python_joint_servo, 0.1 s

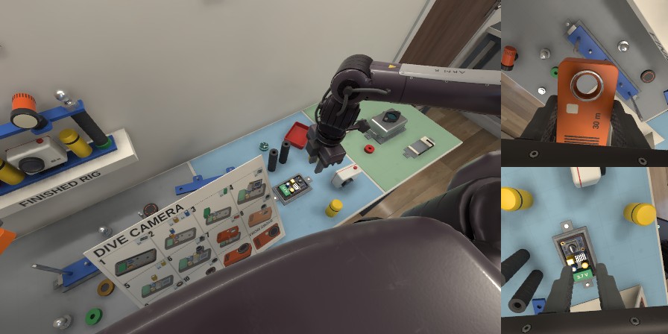R joints 95 82 -110 119 -76 -7 44, 361 -360 166, 0 0 -100, -99 13 0, 25. L joints 140 63 -140 103 -84 29 -12, 423 362 314, -12 -13 -98, 74 -68 0, 57. Torso joints 872. Base. Camera 118 -30 718, 49 -23 -84, -43 -90 0
right.servo_j([1.664, 1.427, -1.927, 2.071, -1.333, -0.117, 0.760])
right.gripper.move(0.025)
left.servo_j([2.441, 1.101, -2.445, 1.793, -1.469, 0.500, -0.207])
left.gripper.move(0.057)
torso.move(0.872)
base.move(0.000, 0.000, 0.000)

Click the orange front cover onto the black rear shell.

right.servo_j([1.663, 1.426, -1.928, 2.069, -1.332, -0.117, 0.759])
left.servo_j([2.492, 1.058, -2.369, 1.960, -1.454, 0.500, 0.067])
left.gripper.move(0.047)
